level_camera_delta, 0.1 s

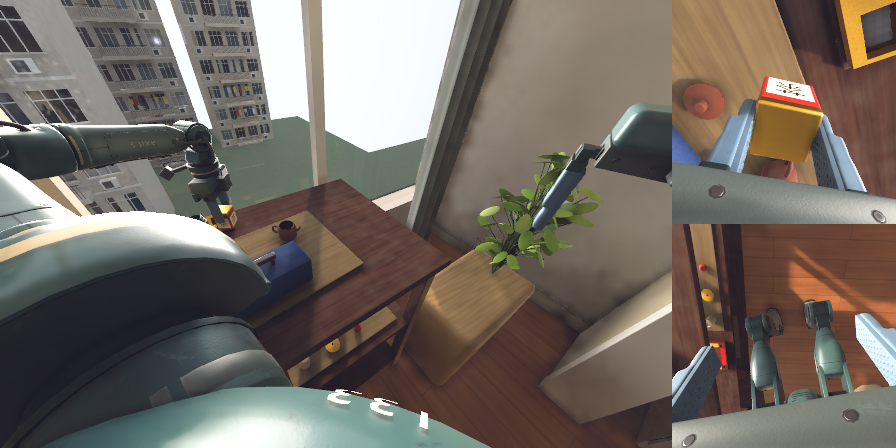R 291 161 170, 0 100 0, 73 0 -68, 110. L -315 369 507, 1 100 1, -1 -1 100, 43. Base. Head 43 39. Camera 494, 0 63 78, 100 0 0

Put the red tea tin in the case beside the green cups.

R500500500 L468485536499476500490 B500500500
